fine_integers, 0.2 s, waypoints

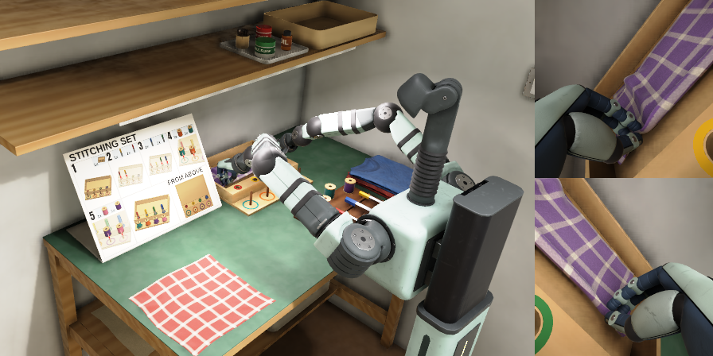R 706 -101 28, 19 1 -98, 98 8 20, 0, tips 13 33 103, 19 45 105, 5 46 104, -9 36 47. L 690 94 26, 19 2 -98, -98 -9 -19, 0, tips 13 -34 103, 20 -44 105, 5 -43 104, -8 -36 47. Base. Camera -504 1069 976, 62 -60 -51, -66 -75 7
70601,-10102,2826,20316,22060,2150,0,1336,3323,10350,1937,4479,10477,541,4574,10434,-854,3633,4722,68971,9442,2636,-22060,20212,-1856,0,1335,-3392,10338,2005,-4409,10475,530,-4345,10441,-836,-3579,4686,0,0,0

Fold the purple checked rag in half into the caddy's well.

70604,-10109,2830,20314,22060,2149,0,1336,4223,10050,1840,4034,10321,486,4182,10301,-850,3574,4773,68977,9452,2631,-22055,20215,-1856,0,1235,-3192,10338,2005,-4709,10475,530,-4745,10441,-836,-3379,5386,-28,19,3
